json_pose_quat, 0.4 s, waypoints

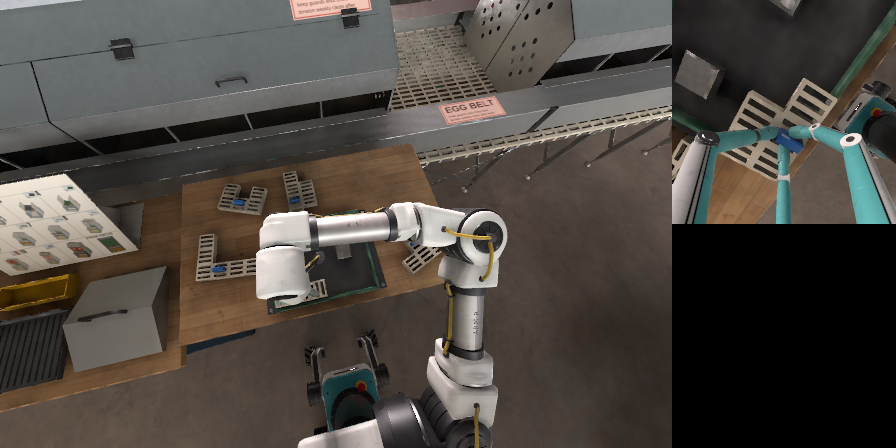R 487 75 62, 1 6 -100, -100 -2 -1, 14, tips 0 -15 200, 11 7 201, -11 6 201. Base. Camera 413 -16 720, 35 -8 -93, -22 -98 0
{"arm": {"position": [0.487, 0.075, 0.062], "rotation": [0.024, -0.716, 0.698, 0.016], "gripper": 0.014, "thumb": [0.000, -0.015, 0.200], "index": [0.011, 0.007, 0.201], "middle": [-0.011, 0.006, 0.201]}, "base": [0.000, 0.000, 0.000]}

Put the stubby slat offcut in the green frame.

{"arm": {"position": [0.486, 0.075, 0.039], "rotation": [0.024, -0.715, 0.698, 0.016], "gripper": 0.000, "thumb": [0.000, -0.009, 0.198], "index": [-0.001, 0.002, 0.196], "middle": [0.002, 0.002, 0.197]}}
